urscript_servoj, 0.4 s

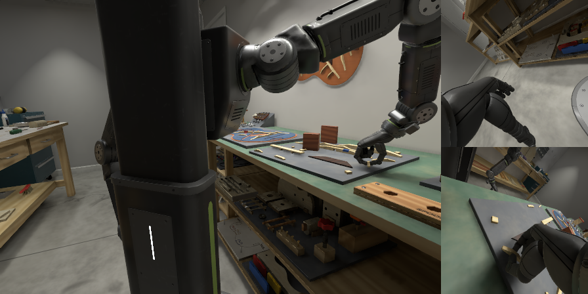R joints -29 122 -32 98 5 49 42, 325 -455 805, 0 0 -100, 21 98 0, 0, tips 14 30 90, 16 45 92, 6 37 55, -8 34 49, -18 33 45. L joints 8 43 -112 78 135 68 -31, 128 288 436, 6 5 -100, -98 -21 -7, 81, tips 13 10 103, 18 -89 104, 3 -90 105, -11 -90 102, -24 -88 86. Torso joints 642. Base. Camera -476 -307 1035, 89 40 -22, 40 -91 -5
servoj([-0.5023, 2.1331, -0.5593, 1.7073, 0.0931, 0.8616, 0.7305]) # right
rq_move(255) # right
set_thumb([0.014, 0.030, 0.090]) # right
set_index([0.016, 0.045, 0.092]) # right
set_middle([0.006, 0.037, 0.055]) # right
set_ring([-0.008, 0.034, 0.049]) # right
set_little([-0.018, 0.033, 0.045]) # right
servoj([0.1324, 0.7504, -1.9544, 1.3551, 2.3526, 1.1938, -0.5400]) # left
rq_move(0) # left
set_thumb([0.013, 0.010, 0.103]) # left
set_index([0.018, -0.089, 0.104]) # left
set_middle([0.003, -0.090, 0.105]) # left
set_ring([-0.011, -0.090, 0.102]) # left
set_little([-0.024, -0.088, 0.086]) # left
set_torso([0.642])
set_base([0.000, 0.000, 0.0000])

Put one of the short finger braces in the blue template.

servoj([-0.4661, 2.2618, -0.5621, 1.8725, -0.0931, 0.9460, 0.5495]) # right
set_thumb([0.016, 0.033, 0.088]) # right
set_index([0.016, 0.041, 0.090]) # right
set_ring([-0.008, 0.034, 0.050]) # right
set_little([-0.018, 0.033, 0.044]) # right
servoj([0.1334, 0.7542, -1.9547, 1.3625, 2.3529, 1.1959, -0.5428]) # left
set_torso([0.641])
set_base([0.000, 0.000, -0.0001])
